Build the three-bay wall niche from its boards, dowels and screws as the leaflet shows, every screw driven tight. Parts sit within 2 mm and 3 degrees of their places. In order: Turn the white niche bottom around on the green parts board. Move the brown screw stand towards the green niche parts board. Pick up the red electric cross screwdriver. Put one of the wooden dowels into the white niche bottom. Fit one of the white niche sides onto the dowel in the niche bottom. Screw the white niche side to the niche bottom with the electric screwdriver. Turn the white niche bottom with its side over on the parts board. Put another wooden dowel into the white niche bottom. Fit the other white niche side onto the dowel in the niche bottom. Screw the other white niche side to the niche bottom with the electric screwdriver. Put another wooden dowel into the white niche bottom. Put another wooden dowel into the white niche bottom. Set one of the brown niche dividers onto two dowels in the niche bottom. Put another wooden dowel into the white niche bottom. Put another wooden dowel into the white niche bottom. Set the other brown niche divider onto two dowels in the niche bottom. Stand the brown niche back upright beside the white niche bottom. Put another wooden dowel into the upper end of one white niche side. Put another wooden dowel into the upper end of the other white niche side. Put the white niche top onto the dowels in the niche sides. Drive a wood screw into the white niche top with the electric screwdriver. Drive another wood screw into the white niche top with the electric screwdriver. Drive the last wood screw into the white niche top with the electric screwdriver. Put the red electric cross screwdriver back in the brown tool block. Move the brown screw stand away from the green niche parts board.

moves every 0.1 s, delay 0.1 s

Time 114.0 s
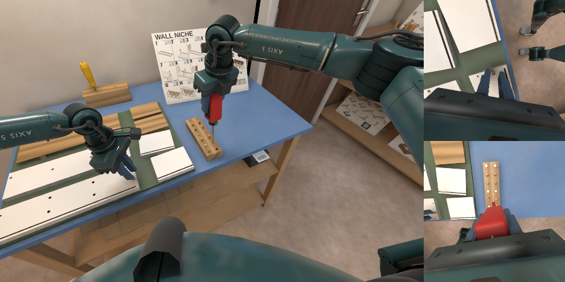C547 R497587369489598517581499559042e569534323 L438620332521598499493501400018e382541277 E489547

hold
hold
hold
hold
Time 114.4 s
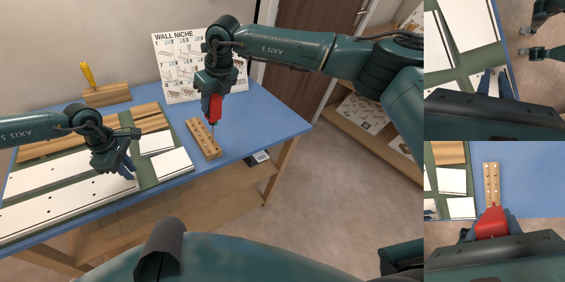C547 R497587369489598517581499559042e569534323 L438620332521598499493501400018e382541277 E489547

R501500500
R501496500
R501491501
R500485500
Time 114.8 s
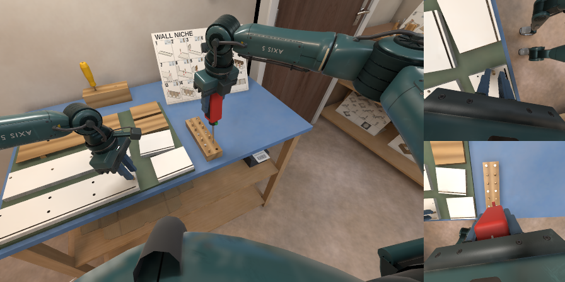C547 R498586369489598517581499559042e569533323 L438620332521598499493501400018e382541277 E489547

R499483499
R499482500
R500479500
R500478500
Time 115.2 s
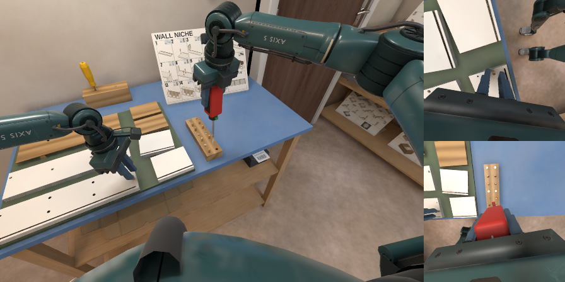C547 R497580369489598517581499559042e568531323 L438620332521598499493501400018e382541277 E489547

R499485500
hold
R500498500
hold
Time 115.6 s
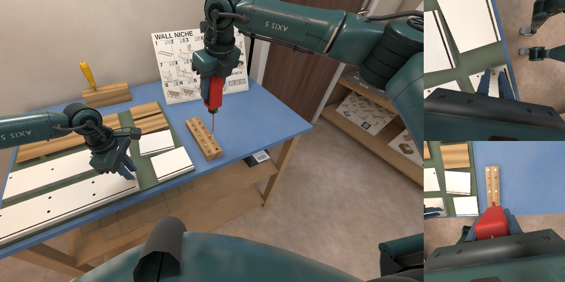C547 R497575369489598517581499559042e568528323 L438620332521598499493501400018e382541277 E489547

hold
hold
L502492502501506501540
L506483505502513504540
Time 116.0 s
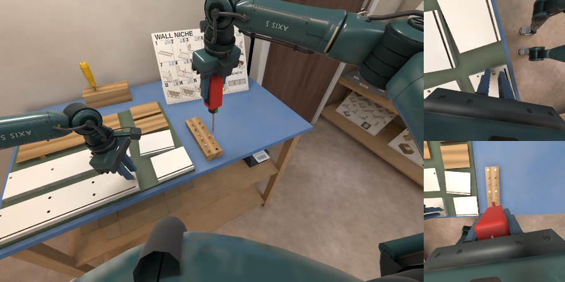C547 R497575369489598517581499559042e568528323 L438620332520598499492501400018e383540277 E489547

L514480510504520506540
L521483514505524508532e521487521
L525487517506526509500e527487524
L527492519506528509500
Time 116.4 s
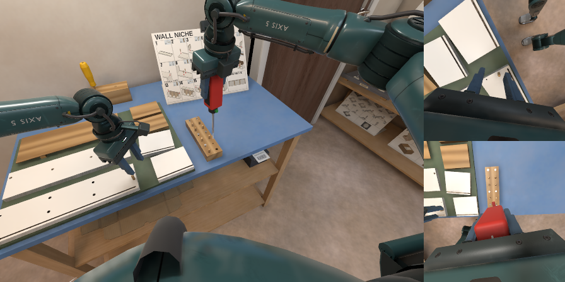C547 R497575369489598517581499559042e568528323 L444613336513599500467504406046e388537283 E489547

L527496520506528509500
L527500520506528509500
L526505519506527509500
L524509517505526508500
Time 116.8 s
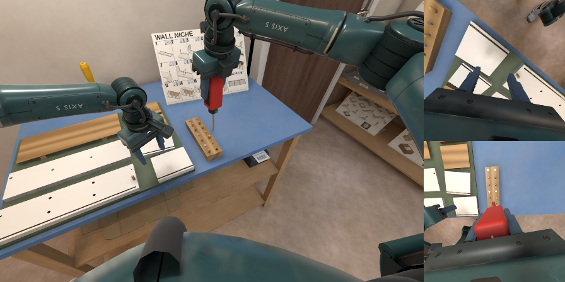C547 R497575369489598517581499559042e568528323 L457611345499600508427504432060e405535294 E489547

L517513512505521507500
L510514507504516505500
L504509503
L501503501501502500500
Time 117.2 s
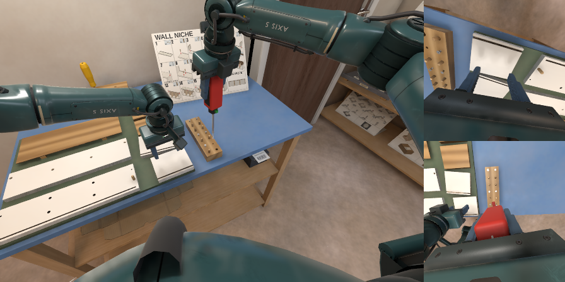C547 R497575369489598517581499559042e568528323 L463616350493599514411500454060e411537297 E489547

hold
L499500500500500500500
hold
hold
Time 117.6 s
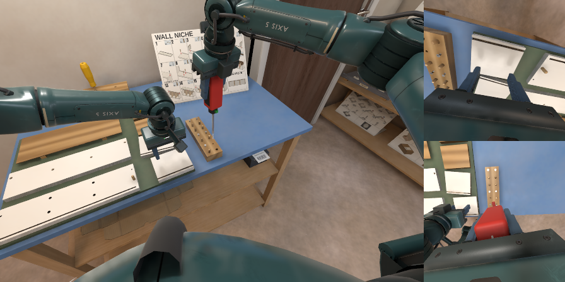C547 R497575369489598517581499559042e568528323 L463617350493599515410500456060e412537297 E489547

L501509500
L501518501
L501521501500500501500
L502518501501500501500
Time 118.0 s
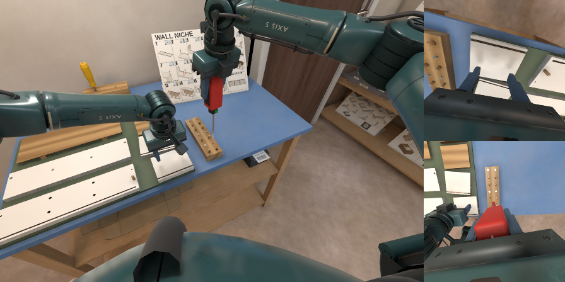C547 R497575369489598517581499559042e568528323 L463622350493599515410500456060e413541298 E489547

L502514499
L502509496
L506505488
L509504480
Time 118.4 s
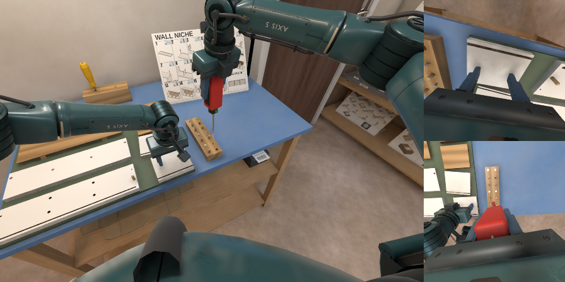C547 R497575369489598517581499559042e568528323 L464626350492598516410500455060e414542298 E489547

L507504483
hold
hold
hold
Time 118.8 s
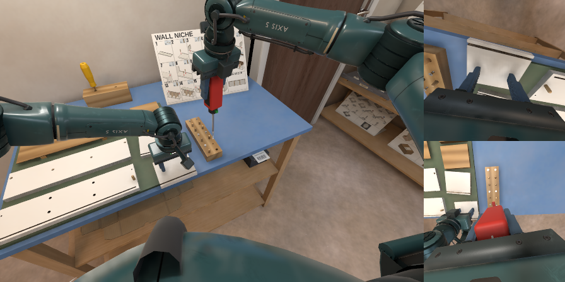C547 R497575369489598517581499559042e568528323 L467626345493598517410501456060e413542298 E489547

R504489492 L500496497499497500540
R508479483 L499488494499492500540
R514475469 L497486488501483499540e495488499
R519477457 L495491480501474498537
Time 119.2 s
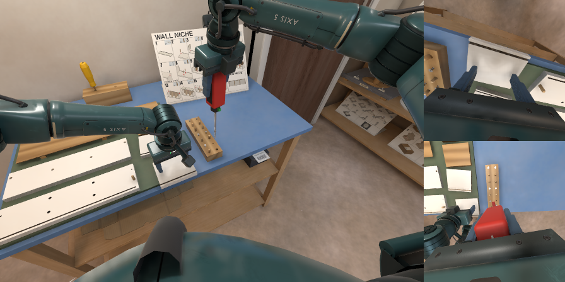C547 R501568362489598517581499559042e574525321 L466623342491598515417501444082e412539297 E489547

R523480451e534489486 L493495473501468498500
R525483451e534490484 L493496469502467499500
R528486451e534493482 L493497467503467499500
R531490453e535497480 L493498467503467499500
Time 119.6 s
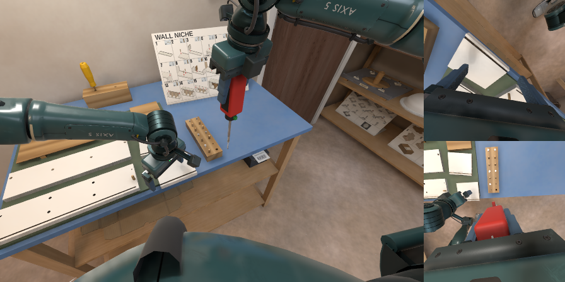C547 R511561341489598518581498559042e589522314 L463621329487598513452505412110e407537295 E489547

R536502461e539504476 L493498468503467499500
R540512469500500499500 L493498469503467499500
R535515473 L494498472503467499500
R524511476 L495498474503467499500
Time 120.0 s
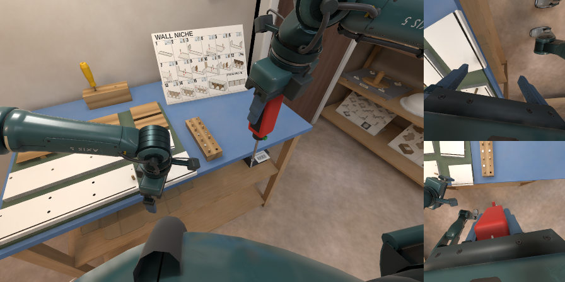C547 R526564326489598518581498559042e605525303 L460620316483598510500510401110e402538293 E489547

R512506486 L495499476504467499500
L496499479504467500500
R500500500 L497498482504466500500
L498499485505467500500
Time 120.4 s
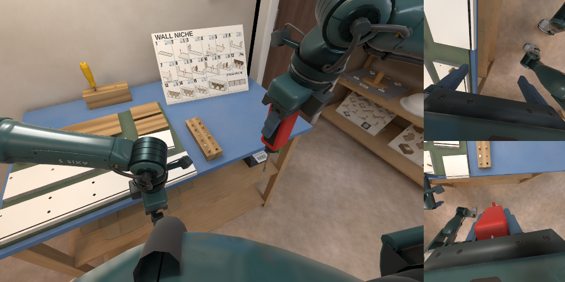C547 R530566323490598518581498559042e608526300 L459619308480598507542515410110e400540292 E489547

L499499487505467501500
L499499490505468501500
L500499493506467501500e502504501
L501499496506467501500e504503502
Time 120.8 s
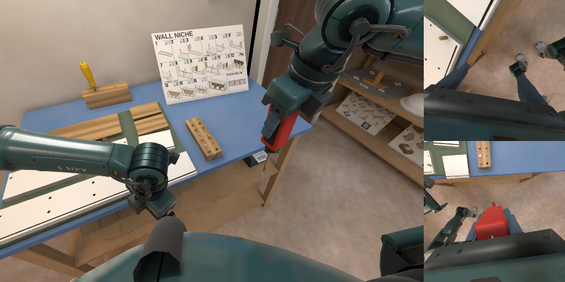C547 R530566323490598517581498559042e608526300 L458619303477597504579521442110e399543291 E489547

L502499498506467501500
L502499501506468502500
L503499504506468502500
L504499507506468502500
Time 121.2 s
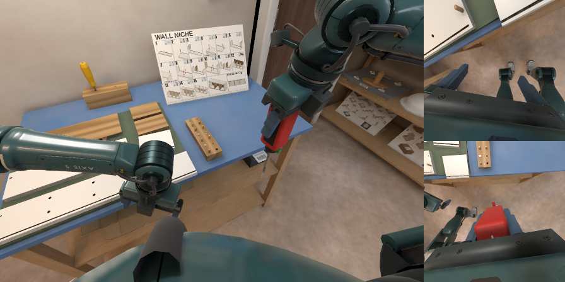C547 R530566323490598517581498559042e608526300 L459618303474596500596526494110e402545292 E489547

L505500510507468502500
L505500513507468503500
L506500516507468503500
L507499518508468503500
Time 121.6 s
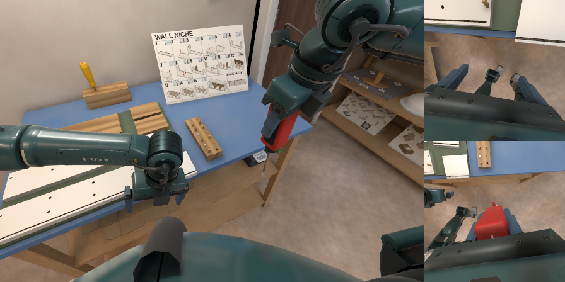C547 R530566323490598517581498559042e608526300 L461618307471596496589528536110e405547293 E489547

L507500521508468503500
L508500524508468503500
L509500527508468504500
L509500528508469504500
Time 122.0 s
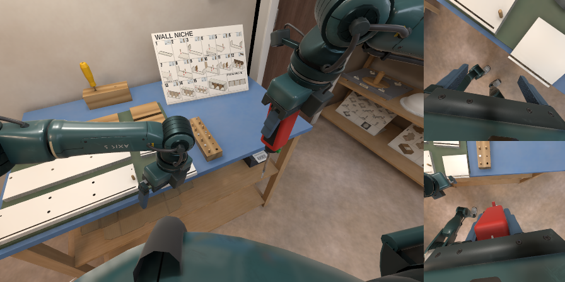C547 R530566323490598517581498559042e608526300 L464618317470595492559525577110e411550296 E489547

L509500530508469504500
L510500532509469505500
L510501533509469505500
L511501534509469505500
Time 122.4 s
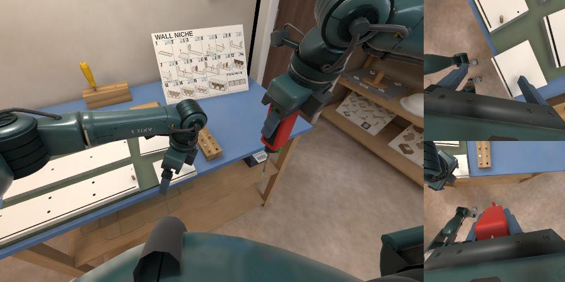C547 R530566323490598517581498559042e608526300 L469618330468594488516517597110e421551299 E489547

L510501534509469505500
L509501530509470505500
L506502522508474505500
L504502513506480504500
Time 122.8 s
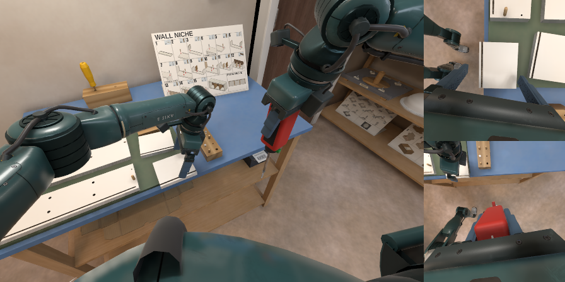C547 R530566323490598517581498559042e608526300 L473619344467593484465504594110e439552301 E489547

L502501506504489502500
hold
hold
hold
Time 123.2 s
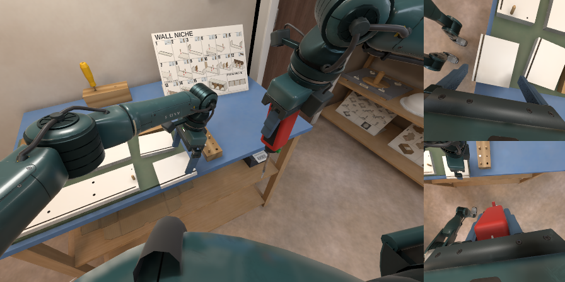C547 R530566323490598517581498559042e608526300 L473619346467593483456500590110e442553301 E489547

L499508500
L499516500
L500519499500501500500
L500516500
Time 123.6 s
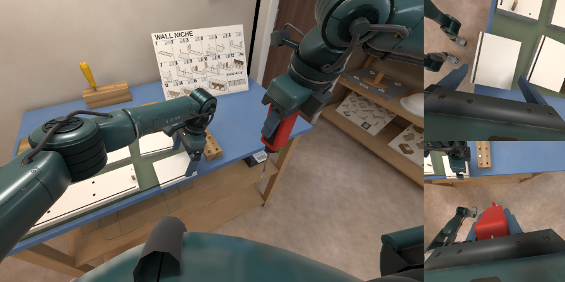C547 R530566323490598517581498559042e608526300 L473624346467593483456500590110e443554300 E489547

L499513500
L499510500
L500506500
hold
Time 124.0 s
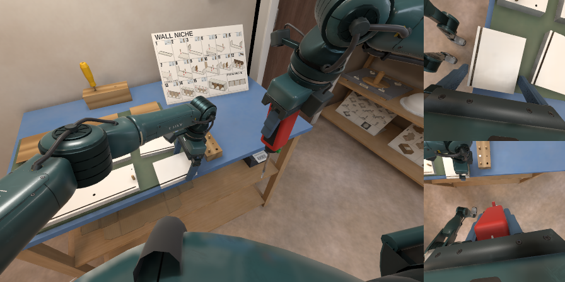C547 R530566323490598517581498559042e608526300 L473629346466593484457500590110e444557300 E489547

hold
L500500500500500500460
L500500500500500500460
L500500500500500500460
L500500499501500500460
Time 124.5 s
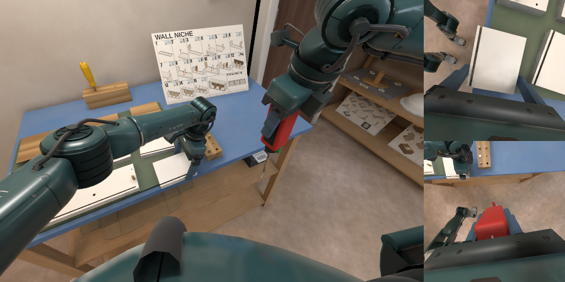C547 R530566323490598517581498559042e608526300 L473629346466593484457500590100e445558300 E489547

L500500499501500500490
L500500500500500500490
L500499500500500499490
L500491500
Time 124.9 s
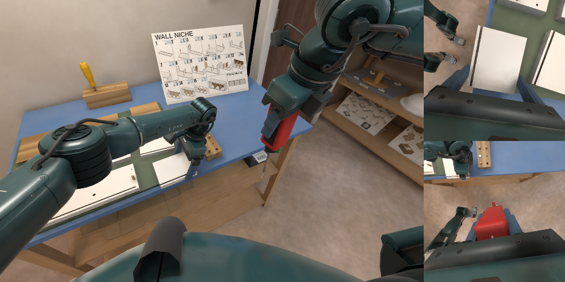C547 R530566323490598517581498559042e608526300 L473629346466593484457500590099e444558300 E489547

L500481500499500498500
L499471498496501491500
L497465496493503483500
L491464493492504475500
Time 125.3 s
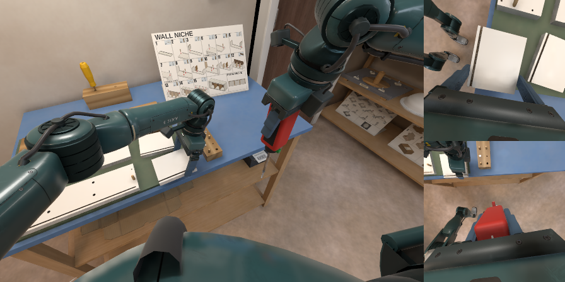C547 R530566323490598517581498559042e608526300 L473622345472594483458504591099e439554301 E489547

L487467491492504469500
L483470490495503466500
L481473490498502465500
L478476490502500465500
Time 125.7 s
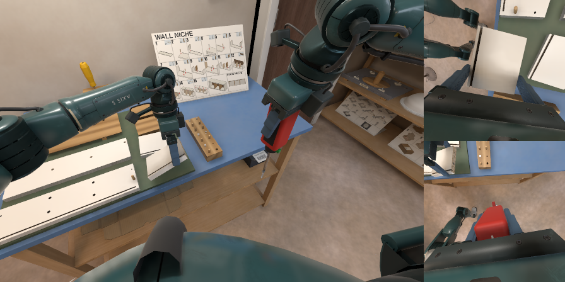C547 R530566323490598517581498559042e608526300 L467606342518595474473530591099e409554294 E489547

L475479491505497466500
L473481491509494468500
L472483492512492469500
L470486493515490472500
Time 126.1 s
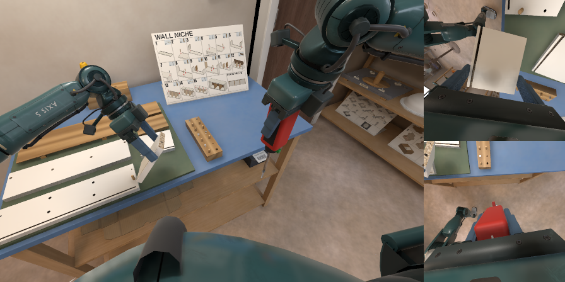C547 R530566323490598517581498559042e608526300 L456597338562577485483531594099e387562276 E489547

L468489493518487475500
L468494494520484479500
L469500495520482483500
L477507498518483488500
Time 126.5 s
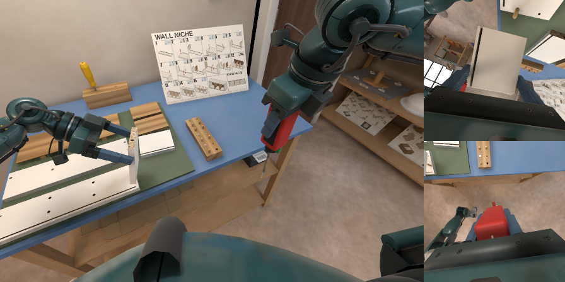C547 R530566323490598517581498559042e608526300 L444594336583554514474515595099e376567256 E489547

L485511500514486493500
L492509500507492497500
hold
hold
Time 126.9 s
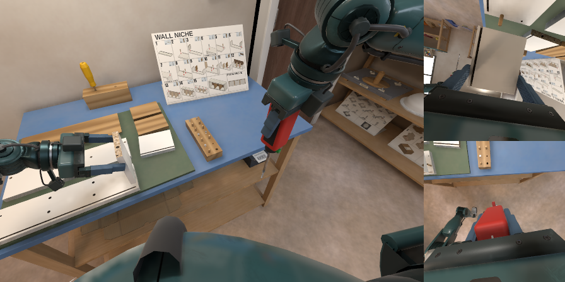C547 R530566323490598517581498559042e608526300 L436597335583538541456500590099e372571240 E489547

L501500500500500500500
hold
L500500500
L500501500
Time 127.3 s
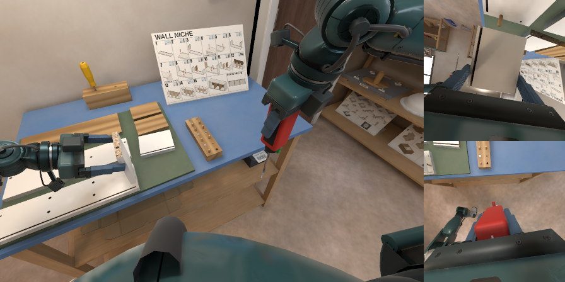C547 R530566323490598517581498559042e608526300 L437597335583538541456500590099e372571240 E489547

L499504501501500500500
L498507501
L499507501
L500506501
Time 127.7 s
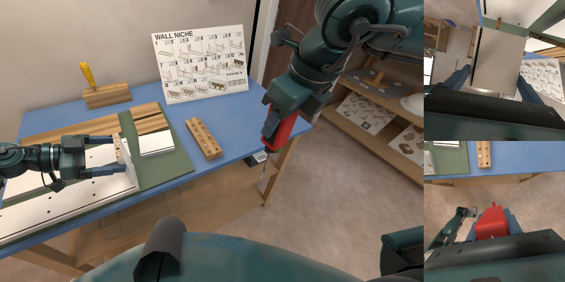C547 R530566323490598517581498559042e608526300 L436599336583538541456499590099e372572240 E489547

L500507500
L500509499
L500511500
L500515500
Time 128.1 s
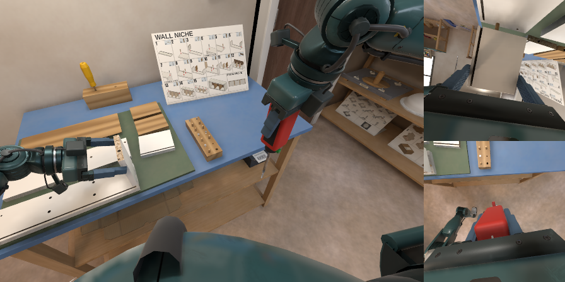C547 R530566323490598517581498559042e608526300 L436602336583537541456499590099e373573241 E489547

L501519500
L501522499
L500525499
L500528499
